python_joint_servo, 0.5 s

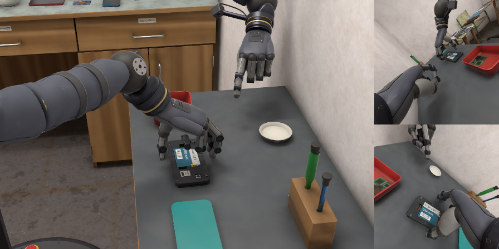R joints 24 34 -67 102 4 -58 60, 454 -98 909, 1 1 -100, 98 21 1, 80, tips 15 -1 124, 24 94 126, 7 95 126, -10 40 66, -22 39 59. L joints 59 16 -93 27 -30 69 64, 571 100 939, -4 -34 -94, 12 93 -34, 0, tips 32 -78 94, 29 -110 121, 5 -41 64, -10 -38 59, -22 -37 55. Torso joints 920. Base. Camera 509 -868 1489, -6 83 -56, 100 7 -1
right.servo_j([0.419, 0.599, -1.167, 1.779, 0.062, -1.016, 1.052])
right.gripper.move(0.080)
right.move_thumb(0.015, -0.001, 0.124)
right.move_index(0.024, 0.094, 0.126)
right.move_middle(0.007, 0.095, 0.126)
right.move_ring(-0.010, 0.040, 0.066)
right.move_little(-0.022, 0.039, 0.059)
left.servo_j([1.026, 0.283, -1.623, 0.464, -0.530, 1.208, 1.124])
left.gripper.move(0.000)
left.move_thumb(0.032, -0.078, 0.094)
left.move_index(0.029, -0.110, 0.121)
left.move_middle(0.005, -0.041, 0.064)
left.move_ring(-0.010, -0.038, 0.059)
left.move_little(-0.022, -0.037, 0.055)
torso.move(0.920)
base.move(0.000, 0.000, 0.000)

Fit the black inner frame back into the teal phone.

right.servo_j([0.437, 0.616, -1.163, 1.830, 0.090, -1.057, 1.045])
right.gripper.move(0.078)
right.move_thumb(0.015, 0.004, 0.124)
right.move_index(0.024, 0.091, 0.125)
right.move_middle(0.007, 0.091, 0.125)
left.move_index(0.029, -0.109, 0.121)
left.move_ring(-0.010, -0.038, 0.060)
